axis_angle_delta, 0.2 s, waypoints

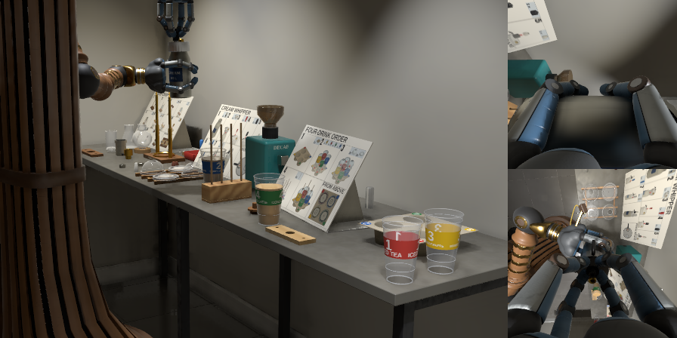R 537 63 576, -1 0 -100, 45 -89 0, 21, tips 0 -20 180, 21 -1 179, 0 20 179, -20 -1 179. L 570 0 421, 71 -71 2, 49 51 71, 39, tips 0 33 175, 25 2 173, -3 -26 173, -25 -2 172. Base. Camera -1282 -1993 604, 72 66 -19, 68 -74 1

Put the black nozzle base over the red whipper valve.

right position: 0.1 0.0 -0.1; rotation: 0.00 0.01 1.00 16.7; gripper: 2.3; thumb: 0.0 -0.1 -0.1; index: 0.1 0.0 -0.1; middle: 0.0 0.2 -0.1; ring: -0.1 0.0 -0.1
left position: 0.0 0.0 0.1; rotation: -0.07 0.98 -0.18 0.2; gripper: 2.4; thumb: -0.1 -2.5 -1.4; index: -1.7 -1.7 -0.8; middle: 2.0 1.8 -0.9; ring: 1.5 2.0 -0.7
base: 0.0 0.0 0.0
